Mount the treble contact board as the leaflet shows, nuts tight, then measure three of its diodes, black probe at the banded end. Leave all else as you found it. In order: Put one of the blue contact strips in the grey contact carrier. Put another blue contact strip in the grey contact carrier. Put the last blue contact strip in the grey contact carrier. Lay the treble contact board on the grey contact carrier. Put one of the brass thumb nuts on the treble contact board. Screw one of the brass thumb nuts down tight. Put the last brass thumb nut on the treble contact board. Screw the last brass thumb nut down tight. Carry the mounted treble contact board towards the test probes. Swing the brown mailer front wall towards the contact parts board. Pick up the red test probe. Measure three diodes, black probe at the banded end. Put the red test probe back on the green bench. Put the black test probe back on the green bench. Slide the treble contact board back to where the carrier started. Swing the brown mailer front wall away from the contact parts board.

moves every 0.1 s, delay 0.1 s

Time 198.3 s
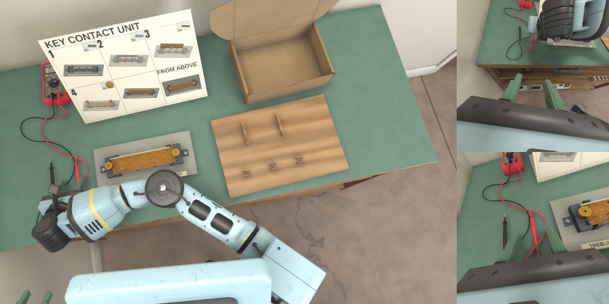C576 R385747291485566573598500520050e465708280 L385721215503564577600500496045e386735113

R498505507500500500467
R497511513499500500500
R497515512
R498513507
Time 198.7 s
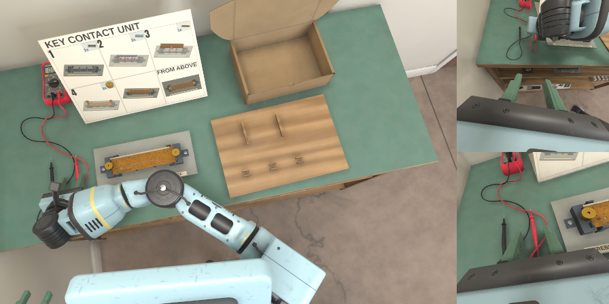C576 R384750294485567573598500520035e465709280 L385721215503564577600500496045e386735113

R499508503
hold
hold
hold
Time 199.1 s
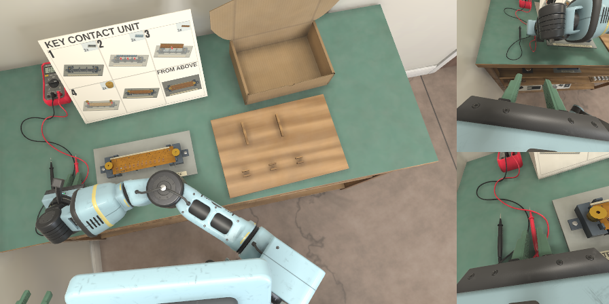C576 R384753296485567573598500520017e465711280 L385721215503564577600500496045e386735113

R500501500
R500503500
R500505500
R500505500
R500505500
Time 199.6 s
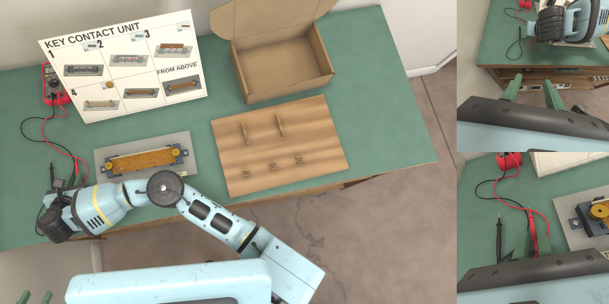C576 R384755296485567573598500520017e465712280 L385721215503564577600500496045e386735113

R500505500
R500505499
R500505499
R500500500
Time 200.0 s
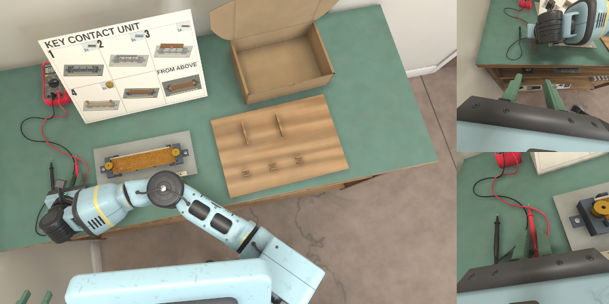C576 R384757296485567573598500520017e465713280 L385721215503564577600500496045e386735113

hold
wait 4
R500500500500500500483
hold
hold
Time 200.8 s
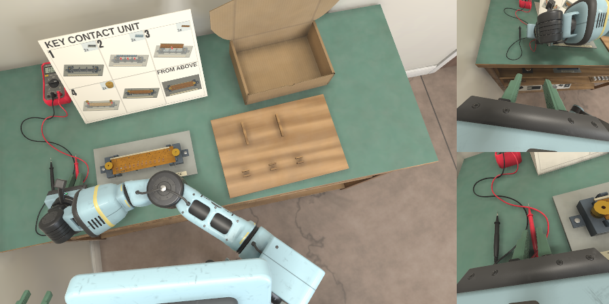C576 R384757296485567573598500520009e465713280 L385721215503564577600500496045e386735113

hold
hold
R500498500
R500496500
R500493499497500500500
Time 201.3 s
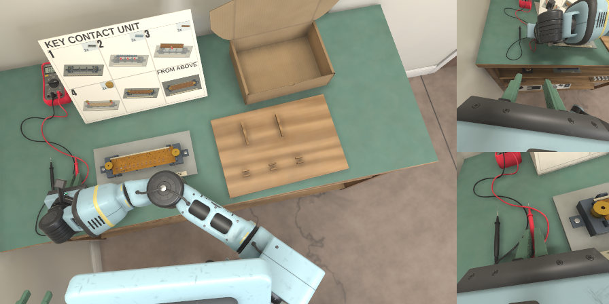C576 R384756296485567573598500520008e465713280 L385721215503564577600500496045e386735113

R500493498492500499500
R500489498488500498500
R501485498486500497500
R501481497485500497500
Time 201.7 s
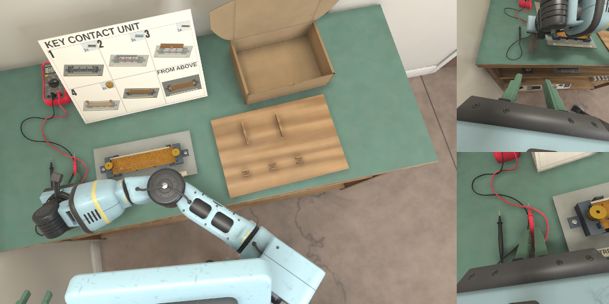C576 R384751295487578561598500520008e466709281 L385721215503564577600500496045e386735113

R501479496484500497500
R500483497488500498500
R500493499
hold
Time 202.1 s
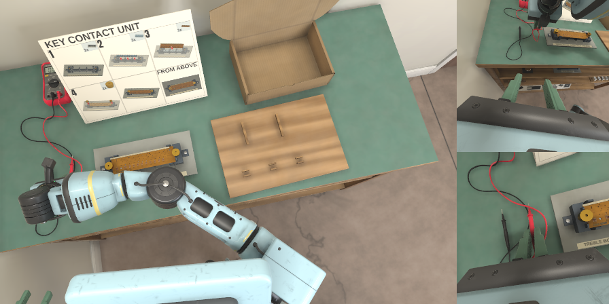C576 R384744294490588547598500520008e465705280 L385721215503564577600500496045e386735113

hold
hold
R501499500500499500500 L500500501
R502496501501495499500 L499502506
R503492502503490497500 L499503512500499500505
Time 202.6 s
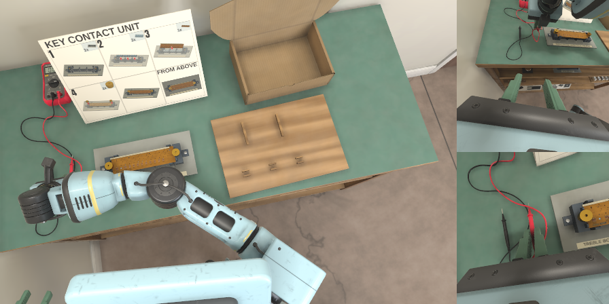C576 R384744294489587547598500522008e466705281 L385721216503564577600500496045e386735114

R505491502504484495500 L498504517
R507491501505480494500 L498505521500499500500
R509491502507476493500 L497507525499498500500
R510491502508473492500 L496508528
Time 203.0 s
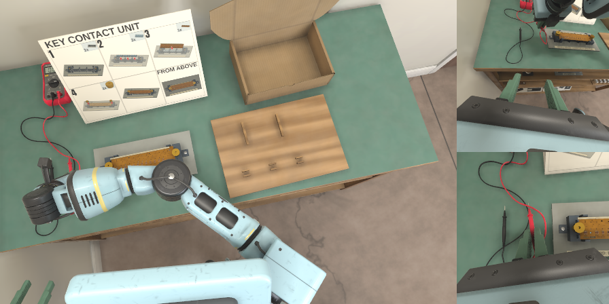C576 R387740295483585550588490546008e471702288 L384724224502564577600500498050e385736123

R511490502509473491500 L496509532500498500500
R511489501510473491500 L495510535500497500500
R513488500510472490500 L494509537500497501500
R515487499510473489500 L493509538500497501500
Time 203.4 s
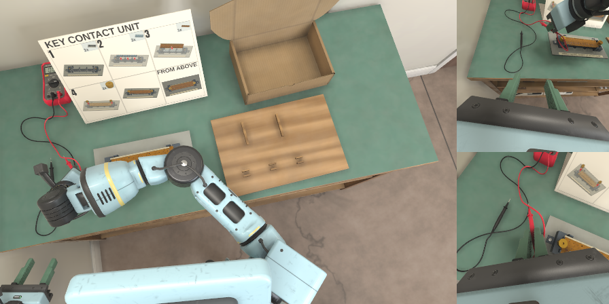C576 R391736295473581553564474572008e477700294 L382727236500565576600500500050e385737132

R518485498510474489500 L491510538499497502500
R522484498510474488500 L489509537499496503500
R528485500510474486500 L487509536500496505500
R533487503510474486500 L485509535500496506500
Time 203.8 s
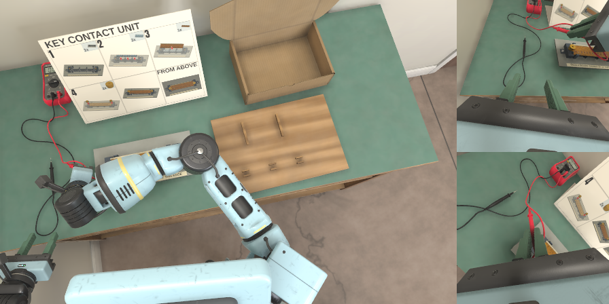C576 R401729295464577552519451585008e490694303 L377732255493566575600503506050e387735149

R535490506510475486500 L484510535500495504500
R536493507510475485500 L485510535500494501500
R537495509510475485500e538490513 L487511534500494499500
R537497510511476485500 L489510532500495498500
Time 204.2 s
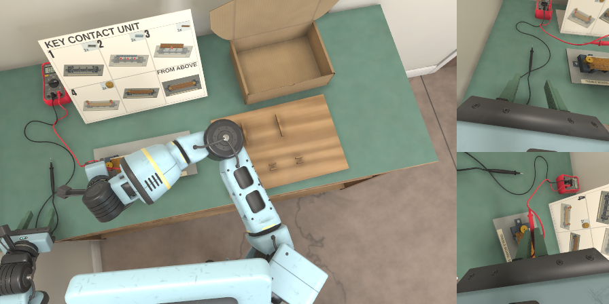C576 R414725297460577550480439577008e502691309 L371736269486566574599507512050e389733159

R536500511511476486500 L491511528500496497500
R535504511511476487500 L492512524500496497500
R532507510510479488500 L494512520500497497500
R526509508509483490500 L497512515501498497500
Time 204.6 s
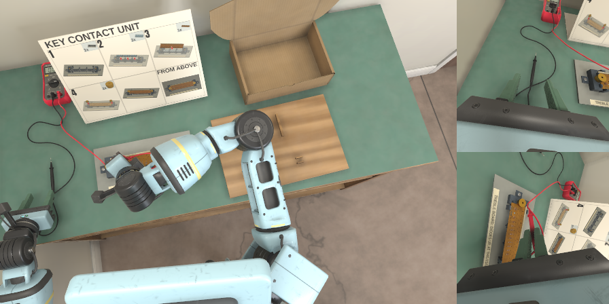C576 R432726303457577548439436547008e524691315 L366742283484567573598503519050e395730173

R518514506507487493500 L497511510501498498500
R511517504504493496500 L498510505500499499500
R506511502502497498500 L499506502
hold
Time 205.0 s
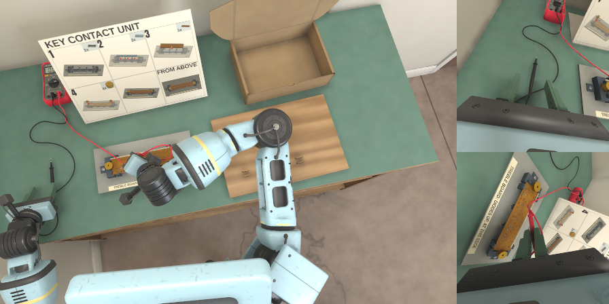C576 R439732305456576548427439530008e531694316 L365746287485567573598500521050e397730176

hold
hold
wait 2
L500501501
L499501502
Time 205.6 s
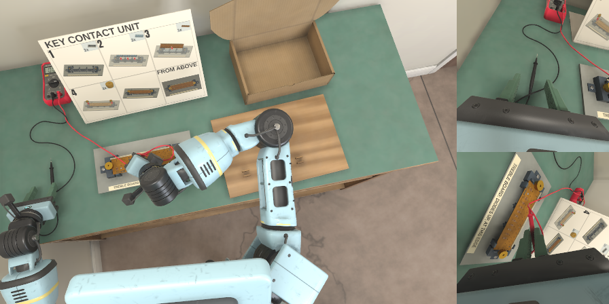C576 R440732305456576548427439530008e531694316 L365746287485567573598500521050e397730176

hold
hold
hold
hold
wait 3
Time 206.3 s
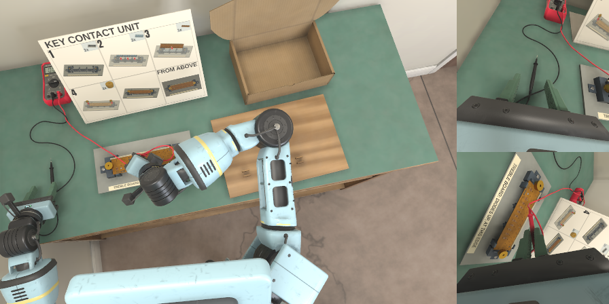C576 R440732305456576548427439530008e531694316 L365747287485567573598500521050e398730177

hold
hold
R495497503501499496500
R489494506503499492500
R484491508505499489500
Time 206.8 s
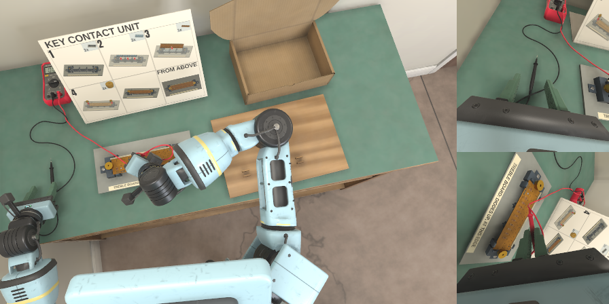C576 R439731306458577548425440529008e530693316 L365747287485567573598500521050e398730177

R482490509505498487500
R481488510506498485500e468482490
R480488511506498485500
R479487510506498485500
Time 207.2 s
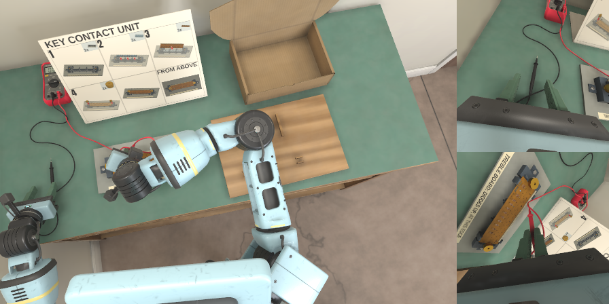C576 R431727310472580554414454523008e517687313 L365747287485567573598500521050e398730177

R479487510506499485500
R481487510506499486500
R482488510506498487500
R485490508505498489500
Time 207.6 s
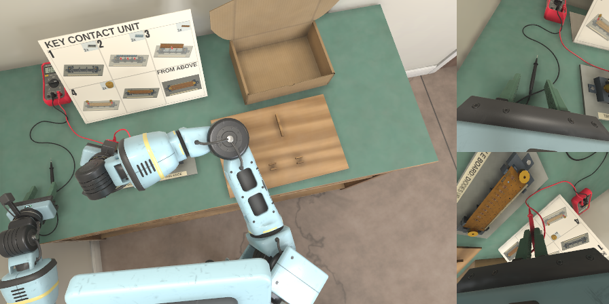C576 R422721314489579560405473517008e501682306 L365747287485567573598500521050e398730177

R489493506504499492500
R494496503502499496500
hold
hold
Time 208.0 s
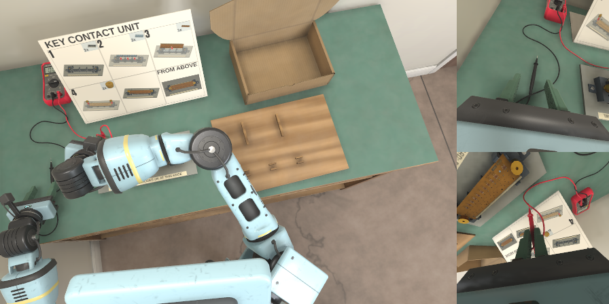C576 R417718317497576565402484514008e493680301 L365747287485567573598500521050e398730177

hold
hold
R498491500501500495500
R497481500502500491500
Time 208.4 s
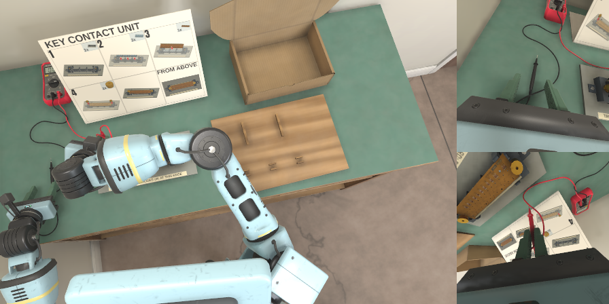C576 R417718317498576565402485514008e493680301 L365747287485567573598500521050e398730177

R496474498502500487500
R495471499502500485500
R495474499502501487500
R497480499502500491500
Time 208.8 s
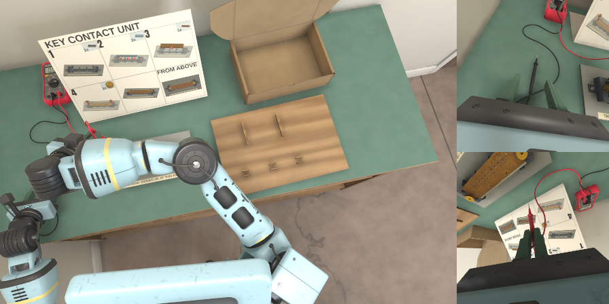C576 R415706317512573567401504514008e485675292 L365747287485567573598500521050e398730177

R499489500502500495500
R500496500501500498500
hold
hold
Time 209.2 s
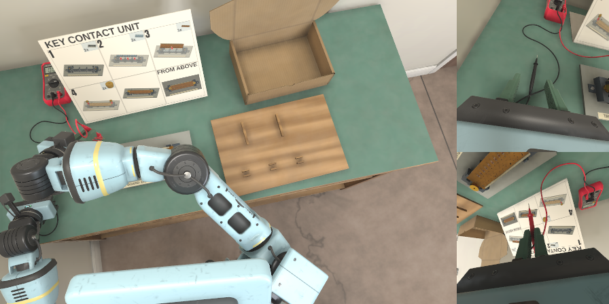C576 R414702316517571569402511514008e481673287 L365747287485567573598500521050e398730177

hold
R505504498499501504500
R511509495498501509500
R517512494498501512500
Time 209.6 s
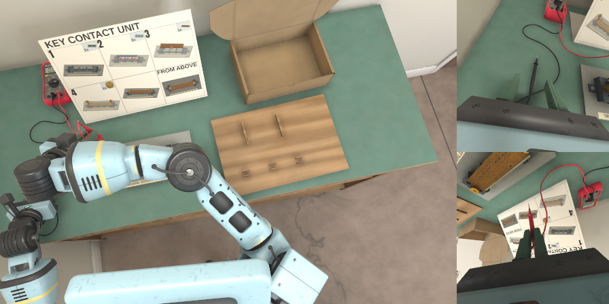C576 R416704316515572568401507515008e482673288 L365747287485567573598500521050e398730177

R520514492497502514500
R520516491496502516500
R519517491496502516500
R519518492495502516500
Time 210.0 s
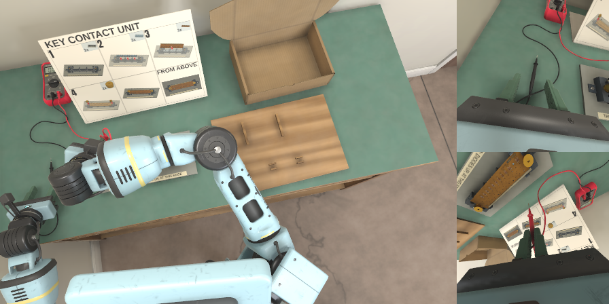C576 R425711312497577564403482517008e499676302 L365747287485567573598500521050e398730177

R518519492495502516500
R516520493495502515500
R514521494494501515500e532513515
R513522494494501515500
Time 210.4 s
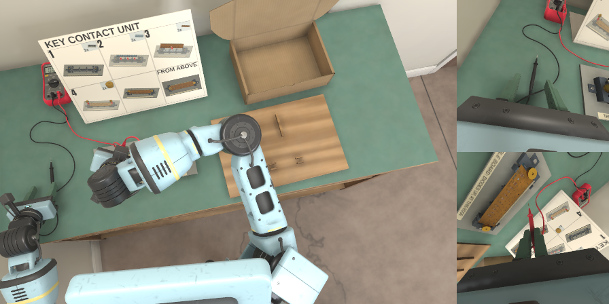C576 R433720308480579557410461522008e513682310 L365747287485567573598500521050e398730177

R513522495494501515500
R512521495494501515500
R510520495494500514500
R508516496495500512500
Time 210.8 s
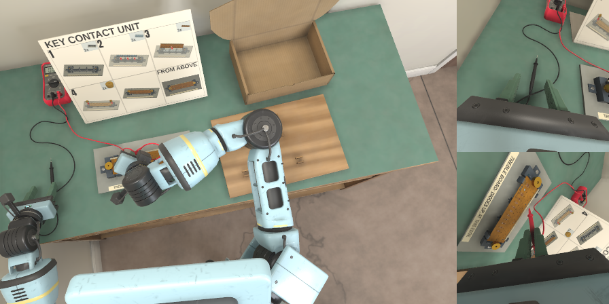C576 R438729306463578550421445527008e526690315 L365747287485567573598500521050e398730177

R506512497497500509500
R503507498498500504500
hold
hold
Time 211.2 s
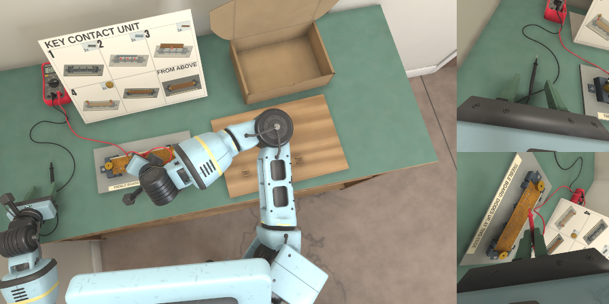C576 R439732305456576548426439530008e531694316 L365747287485567573598500521050e398730177

hold
L500504507500500500468
L500509514500501500500
L500512518
L499512517500501500500
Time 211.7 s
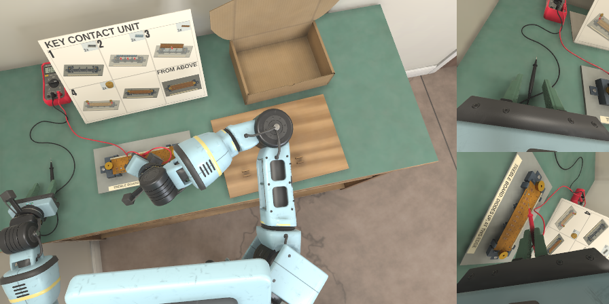C576 R439732305457577548426440530008e531694316 L365749291485567573598500520027e401728182

L500512512500501500500
L500512506
L500507502
L499503501
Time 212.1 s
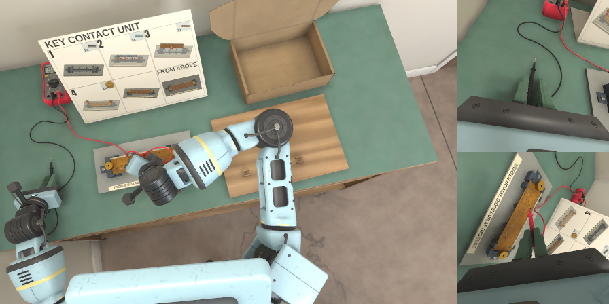C576 R439732305457577548426440530008e531694316 L365755296486567573598500519018e404727186

hold
R501500500
hold
L500502499
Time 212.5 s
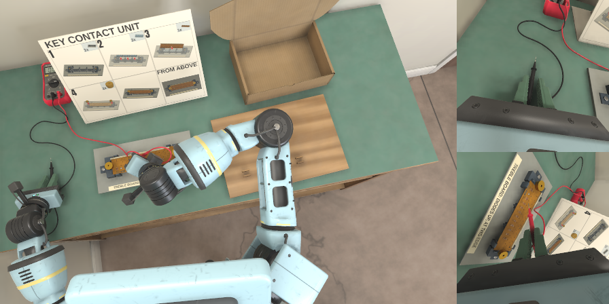C576 R440732305457577548426440530008e531694316 L365755296486567573598500519018e405727186

L500504500
L500505500
L500505500
L500505500
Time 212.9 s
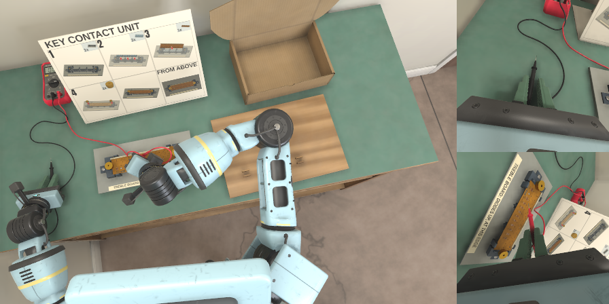C576 R440732305457577548426440530008e531694316 L365756296486567573598500519018e405728186

L500500500
hold
hold
hold
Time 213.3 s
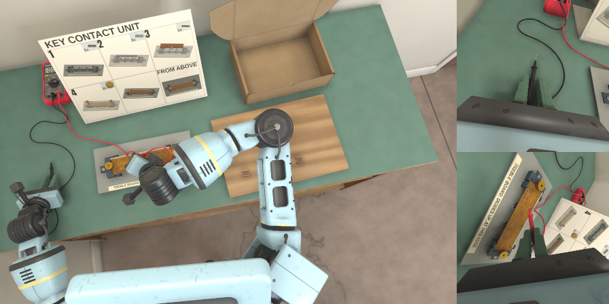C576 R440732305457577548426440530008e531694316 L365756296486567573598500519018e405728186

hold
hold
L500500500500500500482
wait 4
L500499497
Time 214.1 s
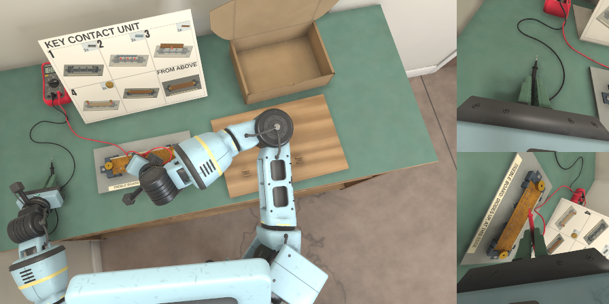C576 R440732305457577548426440530008e531694316 L365756296486567573598500519008e405728186

L501499493
L502498488498500500500
L503498485496501499500
L502495487495501499500
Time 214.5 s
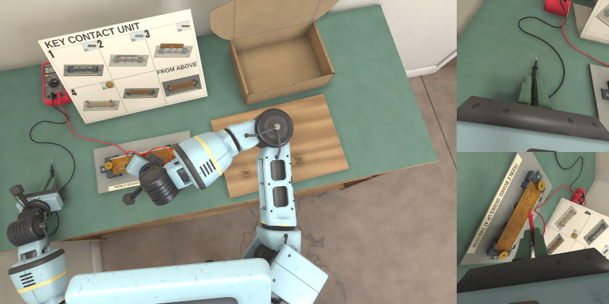C576 R440732305457577548426440530008e531694316 L365755292486568572598500519008e401730181

L501492492493500499500
L501486496490500498500
L501482497486500497500
L501481497486500497500
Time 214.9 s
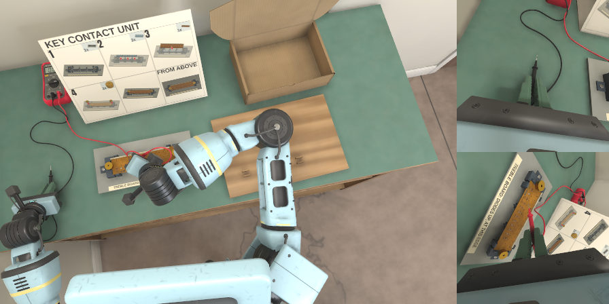C576 R440732305457577548426440530008e531694316 L366752289488575565598500518008e401725183

L501483498488500498500
L501488498491499499500
L502494498495499500500
hold
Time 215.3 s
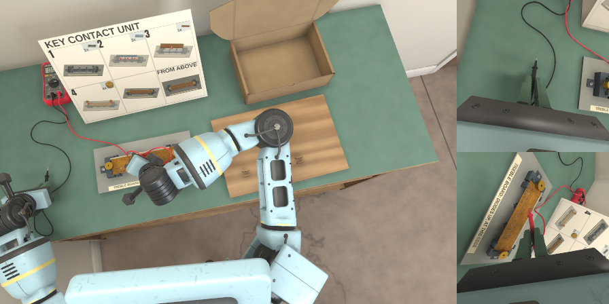C576 R440732305457576548426440530008e531694316 L366745288491586550598500518008e411707195

hold
hold
L502489498501504501500
L504479496501508503500
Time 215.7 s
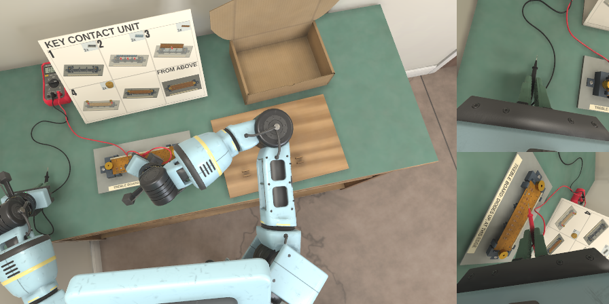C576 R440732305457577548426440530008e531694316 L366745288490587549598500519008e412706196

L507478492502514506500
L512482490503519508500
L514487487504523510500
L516489486504526512500
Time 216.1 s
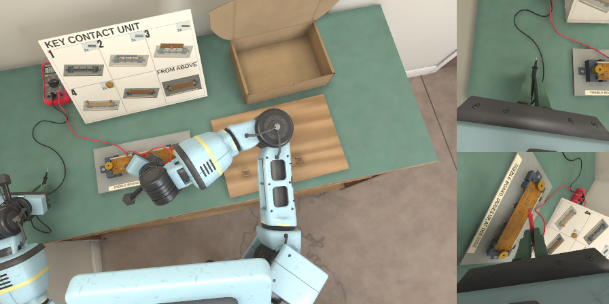C576 R440732305457577548426440530008e531694316 L370736285493585553600509499008e403711187

L517491487505528513500
L517492489505528513500
L517494491506528514500
L517495493506527515500
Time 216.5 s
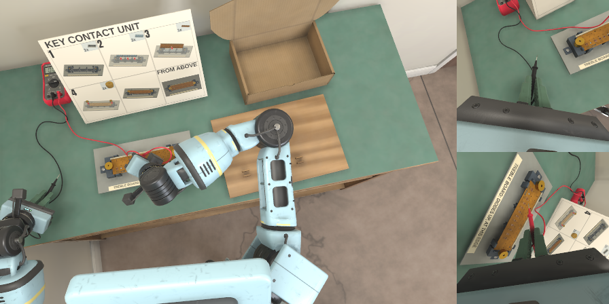C576 R440732305457577548426440530008e531694316 L377732279499580560588529462008e395717177

L516497496506526515500e496512490
L516497499507526515500
L517498503508526515500
L518498506508526516500
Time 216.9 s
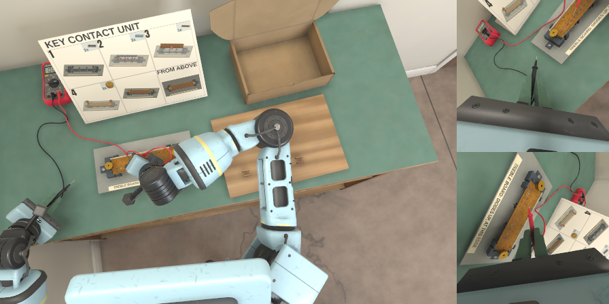C576 R440732305457577548426440530008e531694316 L384730277507574567556552436008e392722172

L519499509508526517500
L520499512509524516500
L520500514510524517500
L521499516511523518500
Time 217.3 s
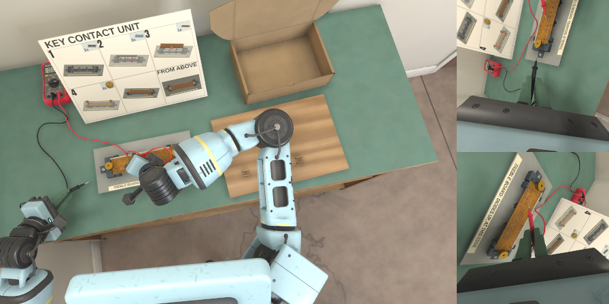C576 R440732305457577548426440530008e531694316 L394729282517567572509572431008e394724173

L523498518512523518500
L523499518513522518500
L523501519513521519500
L523502520513519519500
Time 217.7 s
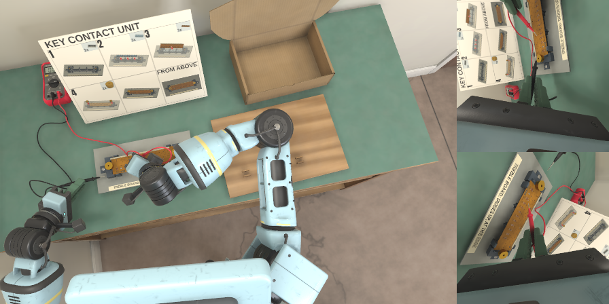C576 R440732305457577548426440530008e531694316 L404729290525560576466579449008e397726178

L521504518512517517500
L518507515511514514500
L513511511508510511500
L508514508505506507500
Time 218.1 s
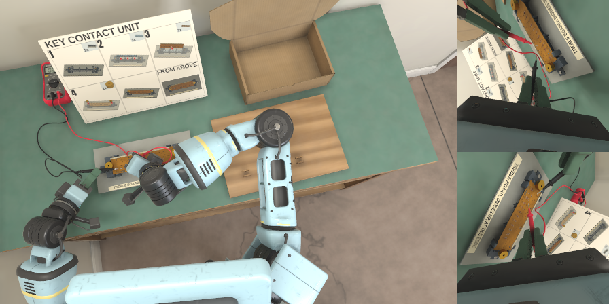C576 R440732305457577548426440530008e531694316 L412731297530553579440575472008e400728181

L504510504503503504500
hold
hold
hold
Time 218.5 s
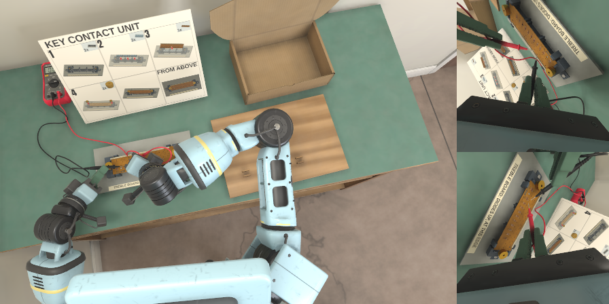C576 R440732305457577548426440530008e531694316 L414735299530551580433571480008e402731182

hold
hold
hold
hold
